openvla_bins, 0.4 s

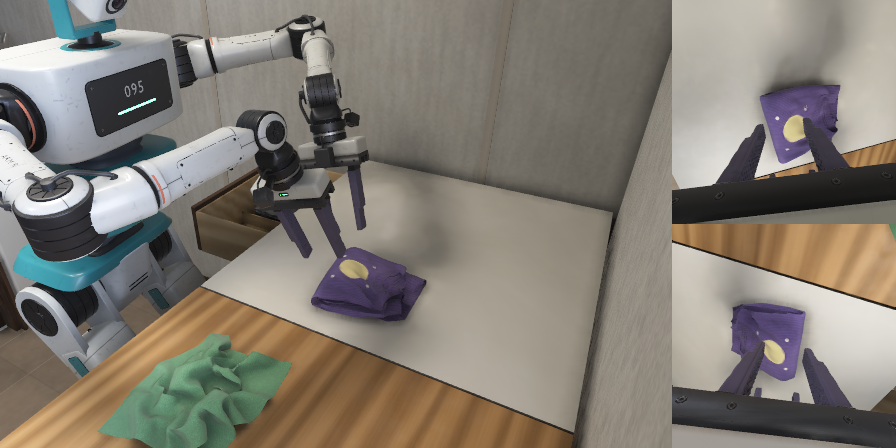R -25 46 915, 34 73 59, -88 3 47, 60. L 18 -1 999, 17 95 26, 88 -3 -47, 60. Base. Camera 1417, -1 -86 -51

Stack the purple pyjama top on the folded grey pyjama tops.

128 129 127 122 108 107 119 127 129 129 128 128 128 119 128 128 128
